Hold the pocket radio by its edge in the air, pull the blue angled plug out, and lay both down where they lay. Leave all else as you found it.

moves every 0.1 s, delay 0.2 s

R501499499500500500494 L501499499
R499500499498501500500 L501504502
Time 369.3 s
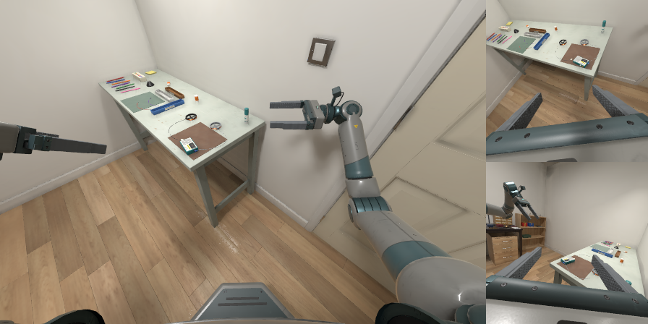C547 R528578388401507511511500599128e602620309 L396569332508573568598507481128e337567242

R495502499494503501486 L501512508500500500494
R491504500489505502500 L501523516
R487505501485507503488 L500533524500500500496
R484506501482509504500 L501539530500499500500
R482508501481510504500 L503543533501498500500e502505508
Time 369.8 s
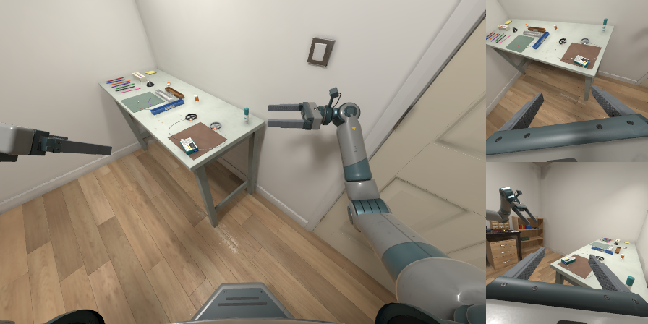C547 R525580388401507515516511598100e602622308 L396576337508574567598507481119e338570243

R482508501480510504489 L506543536501496500496e509528526
R482508501479510504500 L511542538501494499500e519551544
R482509502478510504488 L517539542500492499496
R481509502478510504500 L522536543500489499500
R481509501478511504488 L527532543500487499497
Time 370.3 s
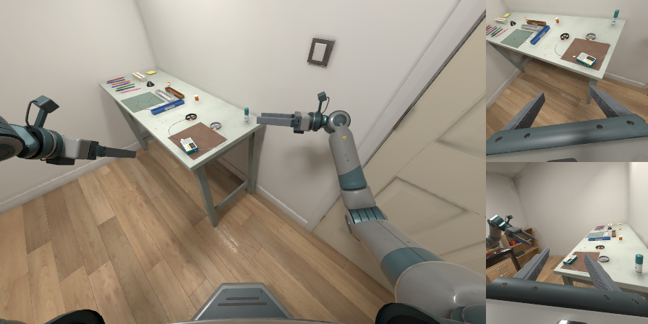C547 R517584389404508528529542586077e601627304 L399595354504574567599506488111e343583255

R481509500479511504500e489508495 L530529543500485499500
R482509500479511504488e487508497 L533526543500483499496
R481509500478510504500 L536523542500482498500e548524563
R482510501478511504463 L538520541500480498500e543505562
R481510501478511504500 L539517541500479498500e539490561
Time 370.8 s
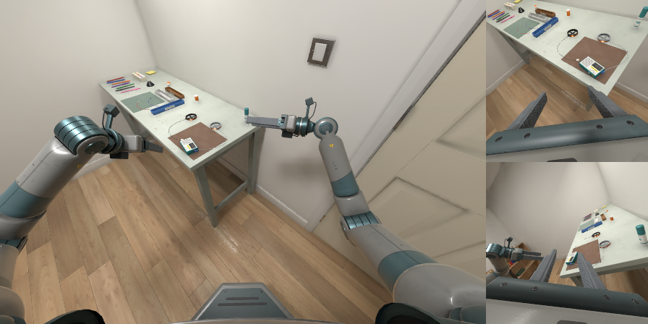C547 R508588390409514539538569562053e596630301 L412609373490575566599504510104e362602283

R481510500478511504500 L540516540500479498495e541483560
R481510500478510504500 L540516540500479498500e543479558
R482509500479510504500 L538514538500480498500e544477553
R484509499481509503500 L536513535500482498500e544476548
R486507499484508503500 L531511529500484498497e539478539
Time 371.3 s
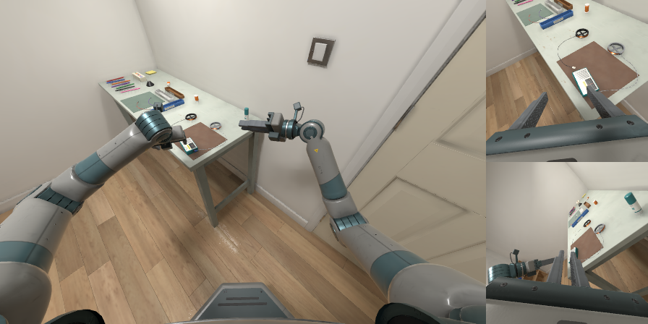C547 R499593391415524547540587529016e588632302 L428617391472576559591502541099e380595308

R489505499487507502500 L525509523500488498500e532481530
R492503499491505501500 L517505515500492499500e522486520
L509502507e512493510
R499500499498501500500 Le505497504
R500499499
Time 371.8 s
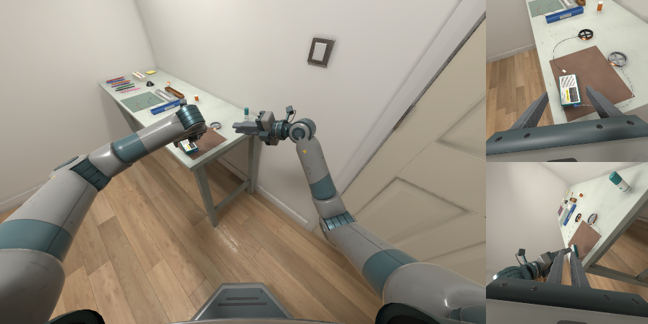C547 R494596390419530550539592508016e581633303 L438621401463577553583501556096e393588321

hold
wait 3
R501498498 L500498499
hold
hold
hold
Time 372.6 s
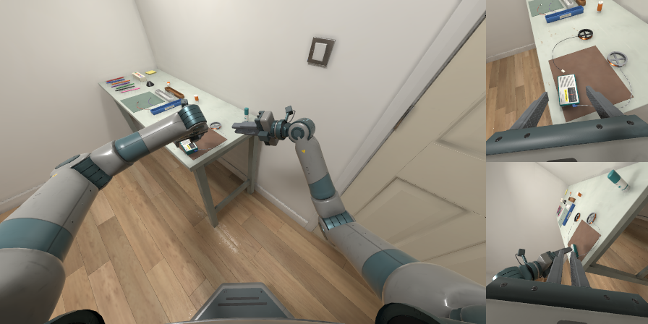C547 R494596390419530550539592508016e581633303 L438621401464577553583500556096e392587321

L498504503501499500496e499495501
L495511508501499500489e496491501
L492518513e494485502
L489522516500500499495e495489501
R500499499 L489523517
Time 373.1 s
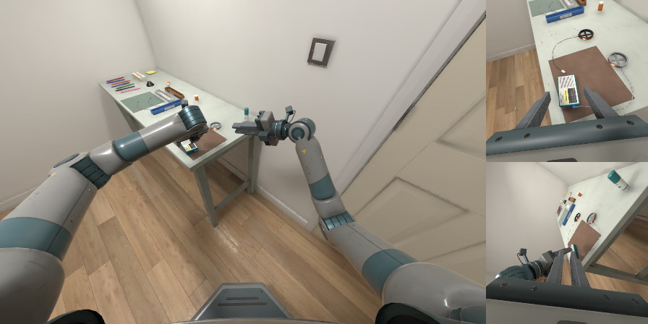C547 R494596390419530550539592508016e581633303 L437624402463576553582500557085e391585321

L490522515
L492518512
L494513509
L496507505
L499503502500501500497
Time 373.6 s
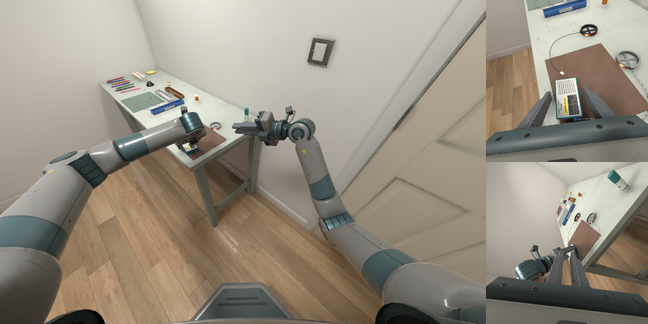C547 R494596390419531550539592508016e581633303 L432634410464577553582500557080e391585320

L500499500500501500497
L501499499500500500460
L500498499501500500460
L500499499501500500490
L500499499500500500490
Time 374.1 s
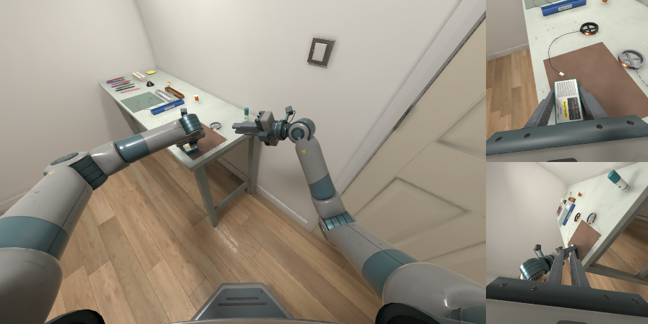C547 R494596390419530550539592508016e581633303 L432635411464577553583500556059e391585320

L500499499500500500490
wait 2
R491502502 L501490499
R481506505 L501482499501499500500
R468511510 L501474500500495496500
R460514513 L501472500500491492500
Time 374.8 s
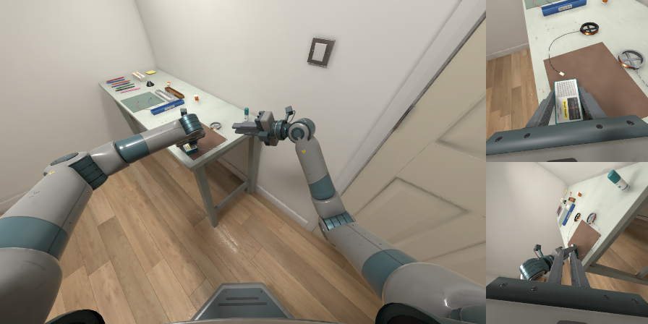C547 R493597391419530550539592508016e579633304 L432634410464577553583499556059e390585320

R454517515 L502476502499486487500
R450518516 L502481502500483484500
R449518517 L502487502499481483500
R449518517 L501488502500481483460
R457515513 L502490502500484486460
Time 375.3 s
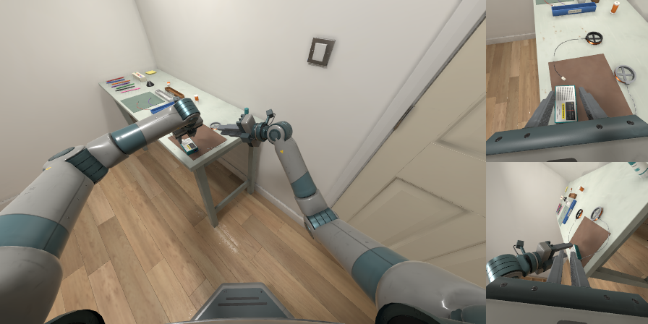C547 R472605398419530549539592508016e564633306 L432624411469583546568486572049e393582323

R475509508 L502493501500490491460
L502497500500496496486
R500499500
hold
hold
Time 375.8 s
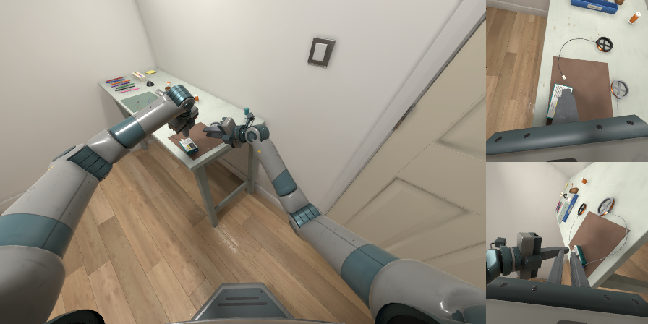C547 R461609402419531550539592508016e556631307 L433622412474587541554478581000e394582323

R509500498 L500500498500503503540
R519501497 L501502496500507507540
R532503496 L501503494500511512540
R538504495 L502504493500514516540
R541504495 L501504493500516518540e496489501
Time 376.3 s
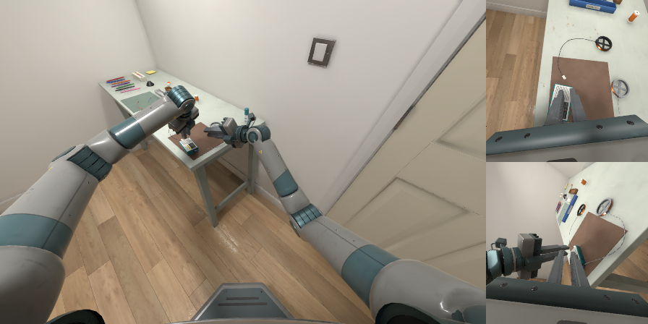C547 R464609402419531550539592508016e560633306 L433623412472586543559480578040e394582323

R539504495 L501506493500517518515e495487501
R533503496 L499510495500514515500e496492500
R525502496 L499516497500510510496
R514501497 L499519499500505505500
R506500498 L499520500500502502495
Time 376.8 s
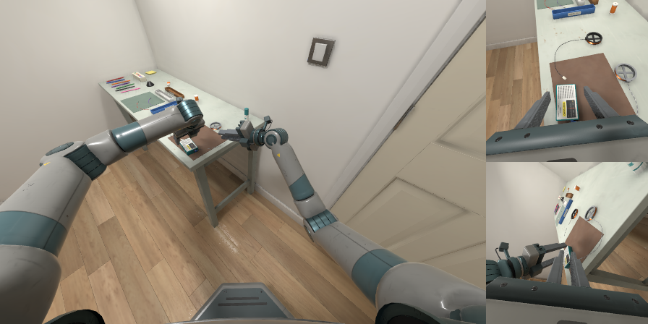C547 R480612400419530550539592508016e572635303 L433626409462578550578497562085e391579323

L499519501
L499516500500500500460
L500510500500500500460
L500506499500500500490
L500506499500500500490
